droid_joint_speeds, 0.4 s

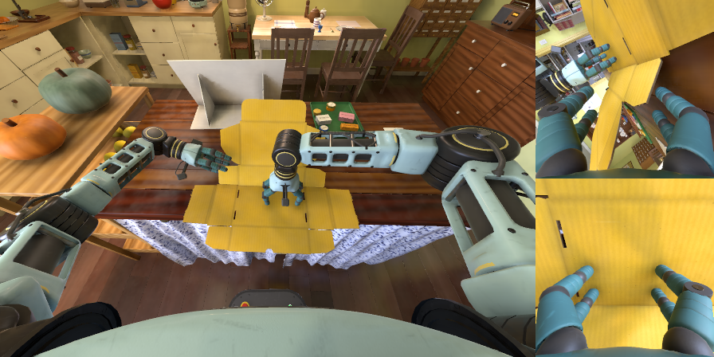R joints 86 27 -100 103 83 -79 -11, 420 -49 916, 0 0 -100, 3 100 0, 80, tips 18 -49 131, 19 48 131, -19 46 131, -19 -46 131. L joints 52 42 -57 64 131 -81 -121, 517 142 965, -14 -92 -37, 50 26 -83, 80, tips 18 48 132, 19 -48 131, -19 -48 131, -19 48 131. Torso joints 733. Base. Head -1 54. Camera 123 1 1425, 59 -1 -81, -1 -100 0

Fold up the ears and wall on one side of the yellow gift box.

[0.00, 0.00, 0.00, 0.00, 0.00, 0.00, 0.00, 0.31, 0.000, 0.000, 0.000, 0.000, 0.000, 0.000, 0.000, 0.000, 0.000, 0.000, 0.000, 0.000, 0.00, -0.01, 0.01, -0.03, 0.00, -0.02, -0.02, 0.29, 0.000, 0.000, 0.000, 0.000, 0.000, 0.000, 0.000, 0.000, 0.000, 0.000, 0.000, 0.000, 0.000, 0.000, 0.000, 0.000, 0.00, 0.00]
